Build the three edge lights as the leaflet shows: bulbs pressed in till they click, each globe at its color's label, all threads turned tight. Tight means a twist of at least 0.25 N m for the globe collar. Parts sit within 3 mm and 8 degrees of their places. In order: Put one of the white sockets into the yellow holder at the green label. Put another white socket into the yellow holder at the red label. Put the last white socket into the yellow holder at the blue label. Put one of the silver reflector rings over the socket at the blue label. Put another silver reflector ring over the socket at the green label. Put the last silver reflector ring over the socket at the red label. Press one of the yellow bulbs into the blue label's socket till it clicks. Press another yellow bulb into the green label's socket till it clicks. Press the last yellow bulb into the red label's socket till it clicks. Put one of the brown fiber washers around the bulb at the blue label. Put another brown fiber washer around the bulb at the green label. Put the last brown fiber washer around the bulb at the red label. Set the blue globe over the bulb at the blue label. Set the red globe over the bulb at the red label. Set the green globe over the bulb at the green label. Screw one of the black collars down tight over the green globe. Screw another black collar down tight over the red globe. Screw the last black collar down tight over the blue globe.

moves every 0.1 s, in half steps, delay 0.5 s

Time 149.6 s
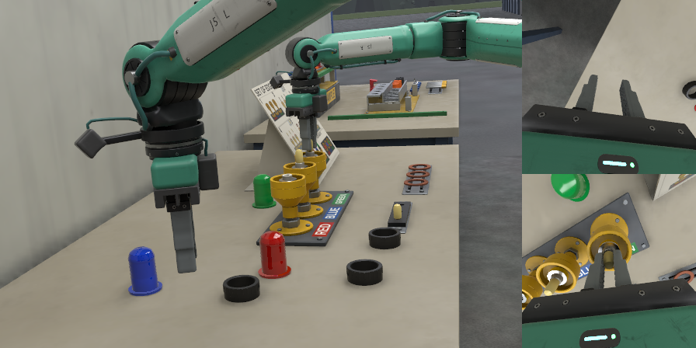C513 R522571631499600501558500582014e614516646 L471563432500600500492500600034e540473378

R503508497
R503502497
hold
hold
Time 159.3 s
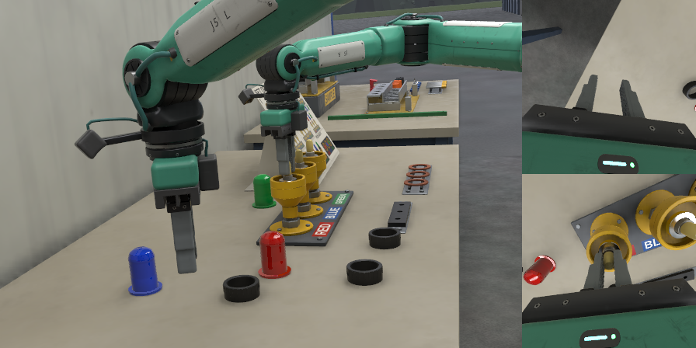C513 R506572579499600500548500588015e584515629 L471563432500600500492500600034e540473378

hold
R503500500500500500512
hold
R503498500
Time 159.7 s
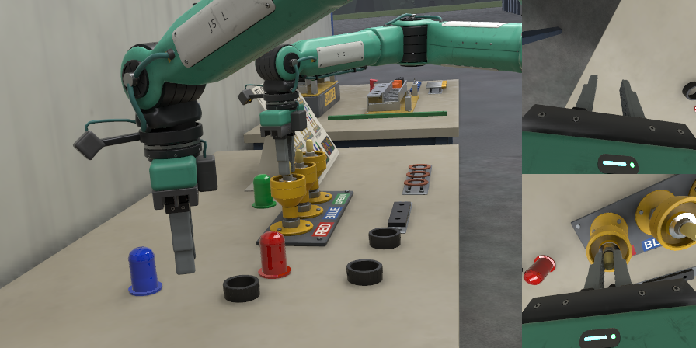C513 R506572579500600500548500588014e584515629 L471564432500600500492500600034e540473378

hold
R503488500
R503474500e496486496
R503464500e500476497
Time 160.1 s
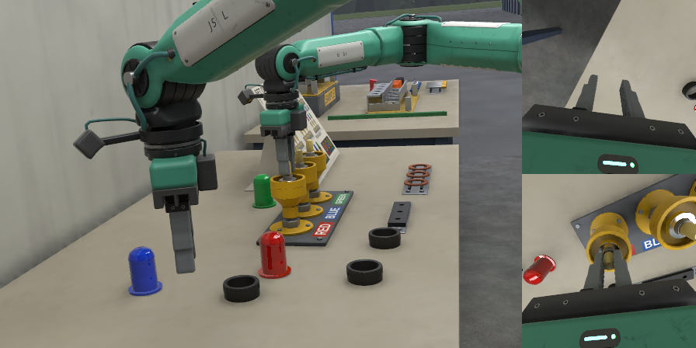C513 R506572579500600500548500588026e584515629 L471563432500600500492500600034e540473378

R503460500e500478497
R503468500e496492496
R501482501e497496497
hold
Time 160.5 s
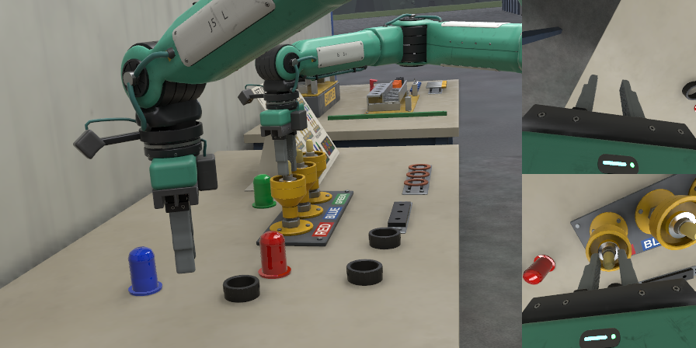C513 R506571579500600500548500588026e584515630 L471563432500600500492500600034e540473378

hold
hold
R501500499500500500474
hold
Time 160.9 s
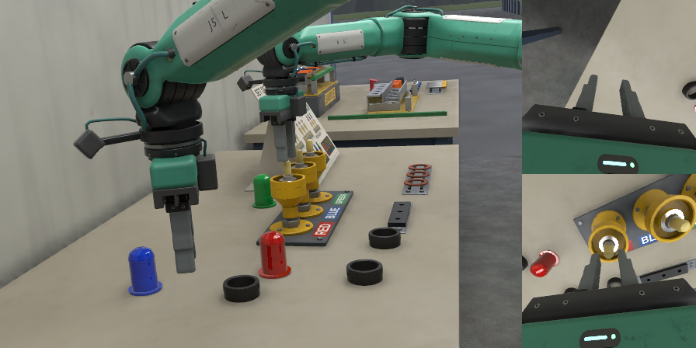C513 R506564579500600500548500588026e584511629 L471563432500600500492500600034e540473378

R503498500
hold
R501498499
R499502496
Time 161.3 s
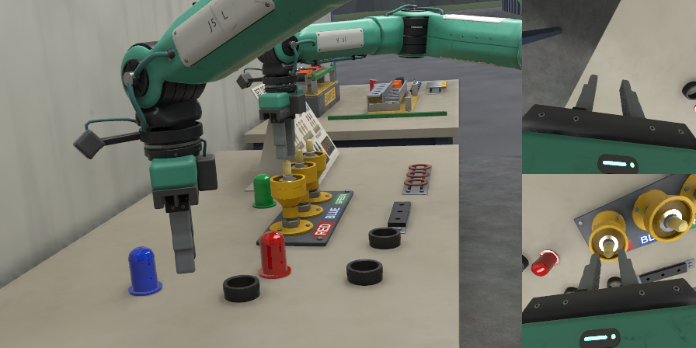C513 R506564579500600500548500588026e584510629 L471563432500600500492500600034e540473378

R499506496
R500512497
R503514500
R503514500
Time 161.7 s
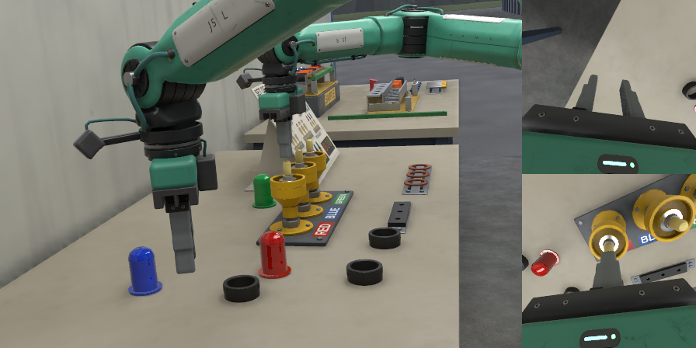C513 R506564579500600500548500588000e584510629 L471563432500600500492500600034e540473378

R504520502
R501526501500500500500
R503532503
R503538503
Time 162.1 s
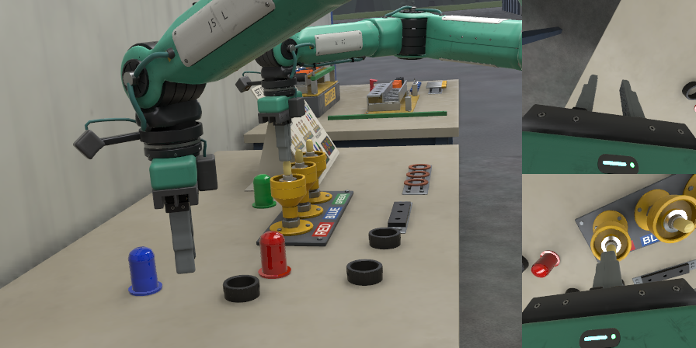C513 R506565578500600500548500588000e583511629 L471563432500600500492500600034e540473378

R504540504
hold
R504532504
R504522504
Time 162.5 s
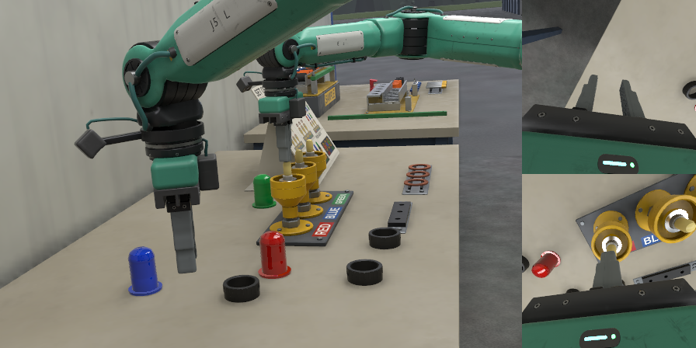C513 R505565577499600500548500588000e583511629 L472563431500600500492500600034e540473378

R504508504
R506496503
R504488502
hold
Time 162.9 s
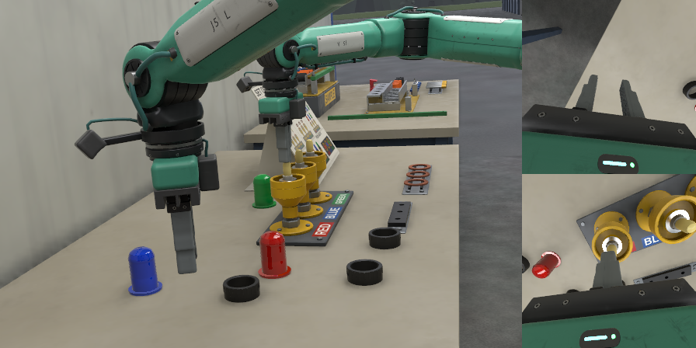C513 R505566577498600500548500588000e583512629 L472563431500600500492500600034e540473378

hold
hold
hold
R507482504500500500540
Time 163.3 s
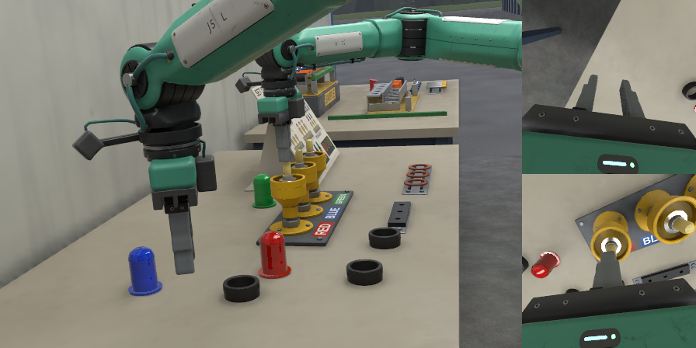C513 R505565578500600500548500588000e583512629 L471564432500600500492500600034e540473378

R512464510500502500540
R530460529500504500540
R551472548500506500534
R569486570500508500500
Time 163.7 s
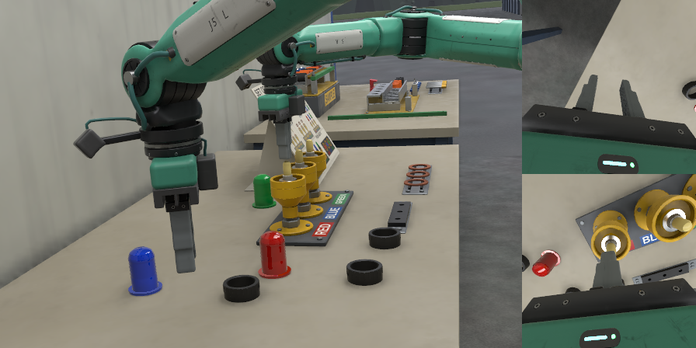C513 R506564578500600500548500588000e583511629 L471563432500600500492500600034e540473378

R577496579500508500500
R579508582500508500500e589508548
R579514582500508500500e593510544
R578518577500508500500e594516538
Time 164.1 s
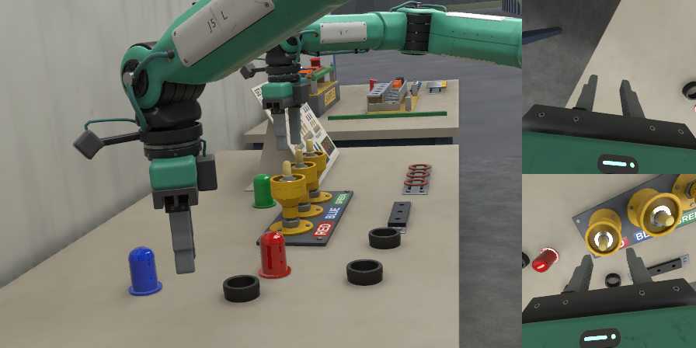C513 R510558582500600500549500587061e586509631 L471564432500600500492500600034e540473378

R578520577500508500500e594520533
R578522580501508499500e594520527
R578524580500508497500e594518521
R578526577499508499500
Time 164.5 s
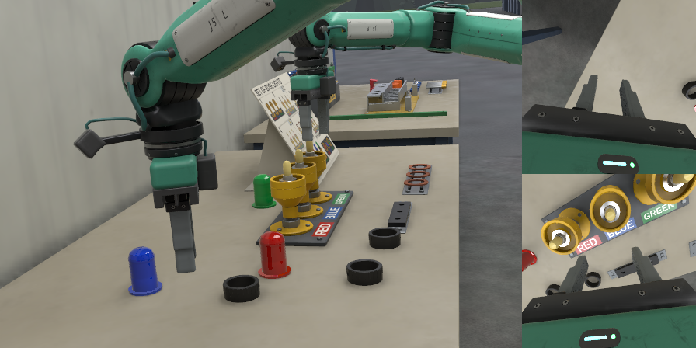C513 R525558598499600500554500584066e604510641 L471563432500600500492500600034e540473378

R577526576500508500500
R578528577501508499500
R575528577501508499500
R575530577500508500500
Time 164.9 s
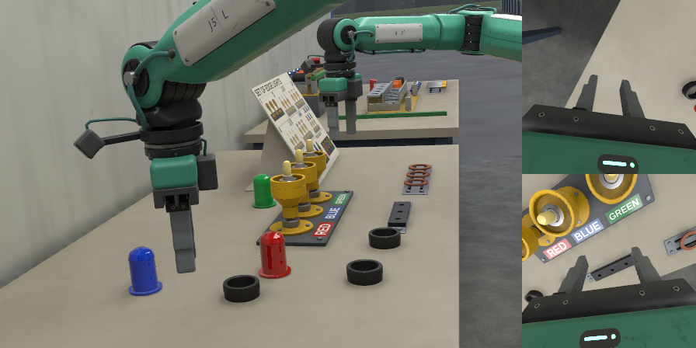C513 R543564616500600500560500580066e630514649 L471563432500600500492500600034e540473378

R575532577500508500500
R575534575501508501500
R574536573501508499500
R574538573501508499500
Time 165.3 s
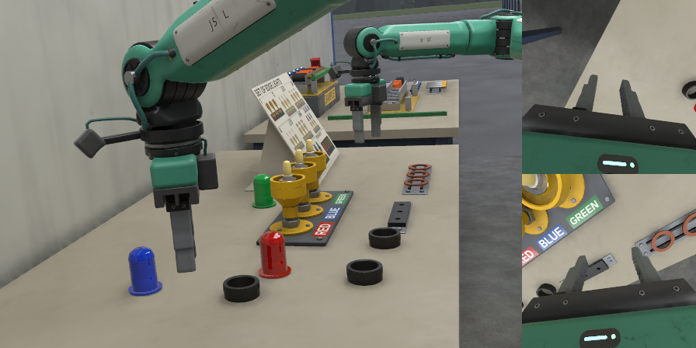C513 R557569630500600500564500577066e646518651 L471563432500600500492500600034e540473378

R571542573500508500500
R567550569501508501500
R560558559500508500500
R544556541501508499500
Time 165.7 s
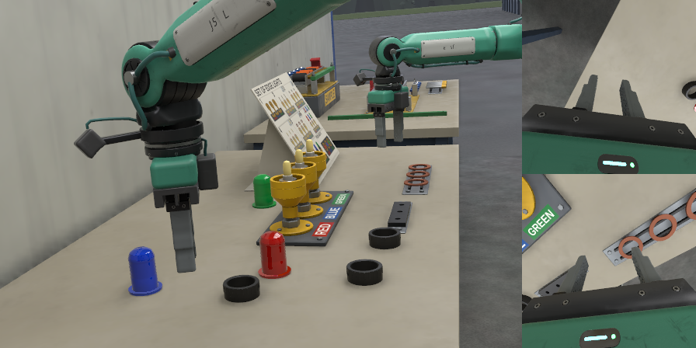C513 R573576646499600500568501573066e664522649 L471563432500600500492500600034e540473378

R525546523
R511528509
hold
hold
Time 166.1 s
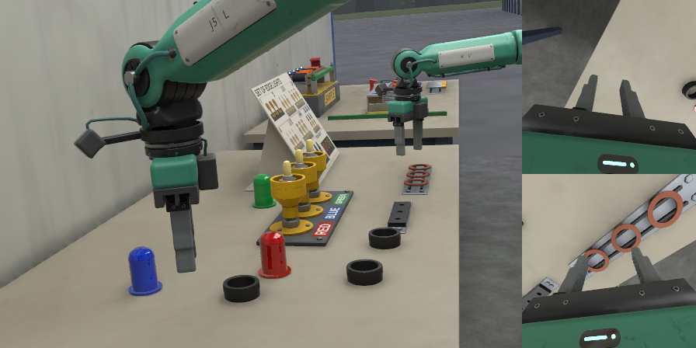C513 R589588662500600499573501569066e680523645 L471563432500600500492500600034e540473378

hold
hold
R500498497
R499498496
